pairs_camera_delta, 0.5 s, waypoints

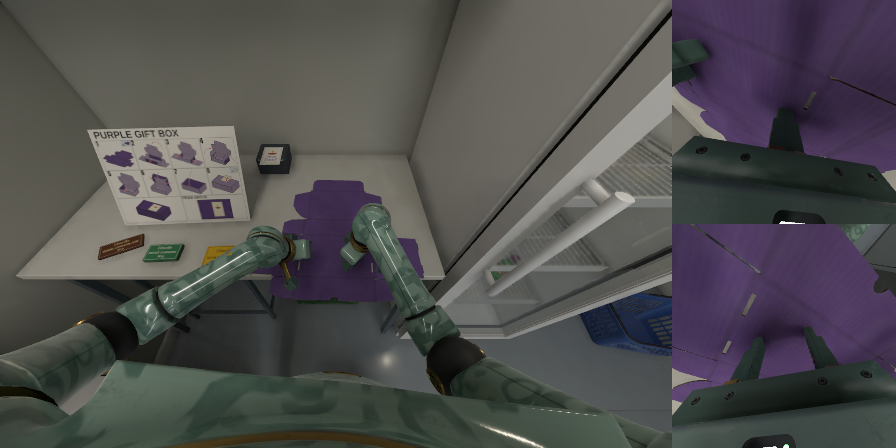R 51 107 662, -13 52 84, -70 56 -45, 56. L -91 91 673, 30 20 93, -95 16 27, 0. Base. Head 5 52. Camera 1465, 0 -62 -78

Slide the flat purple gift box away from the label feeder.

R: position x=-13 y=+30 z=-7 rotation rx=-2.2 ry=+2.6 rz=-1.1 | L: position x=-12 y=+27 z=-8 rotation rx=-1.9 ry=+0.4 rz=+0.9 | base forward=+0 left=+0 turn_left=+0.0 | head pan=+0.1 tilt=+0.0
